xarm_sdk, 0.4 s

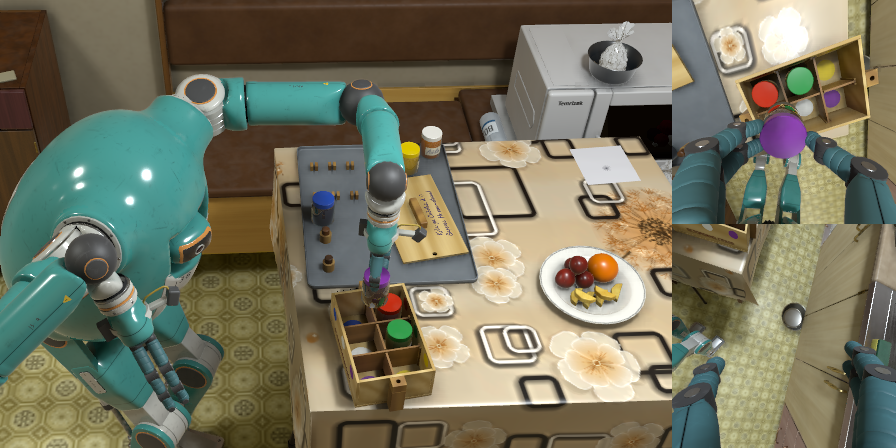R 286 -377 1083, 39 -2 -92, 62 -73 28, 126, tips 0 -75 146, 12 74 147, -12 74 147. L 512 61 942, 0 -3 -100, 15 -99 3, 42, tips 0 30 145, 12 -29 146, -12 -28 147. Base. Camera 770 -1122 2241, -20 69 -70, 95 31 3
right.set_servo_cartesian([286.3, -377.2, 1082.6, 163.2, -16.1, 45.2])
right.set_gripper_position(850)
right.move_thumb(0.0, -74.9, 145.6)
right.move_index(11.5, 73.6, 146.7)
right.move_middle(-11.5, 73.6, 146.7)
left.set_servo_cartesian([512.5, 61.2, 941.7, 178.3, 0.3, 8.7])
left.set_gripper_position(281)
left.move_thumb(0.0, 30.3, 145.1)
left.move_index(11.5, -28.7, 146.4)
left.move_middle(-11.5, -28.1, 146.7)
base.move(0.0, 0.0, 0.0)

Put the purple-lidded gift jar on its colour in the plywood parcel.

right.set_servo_cartesian([286.0, -377.2, 1082.7, 163.2, -16.1, 45.2])
left.set_servo_cartesian([540.1, -34.5, 941.8, 178.2, -0.3, -7.1])
left.set_gripper_position(182)
left.move_thumb(0.0, 3.0, 135.5)
left.move_index(11.5, -8.3, 140.5)
left.move_middle(-11.5, -6.8, 139.9)
base.move(-0.2, 0.0, 0.0)
